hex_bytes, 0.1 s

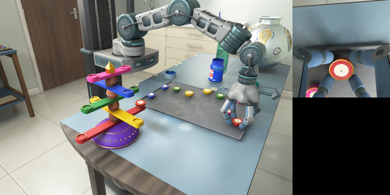R 354 429 658, 1 100 -1, -100 1 -7, 45, tips 0 -32 157, 32 0 157, 0 33 157, -31 0 157. Base. Camera 458, 0 45 89, 100 1 0

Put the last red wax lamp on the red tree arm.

800800800800800800D9E80080F8018008008008007E68007F0800801800800800
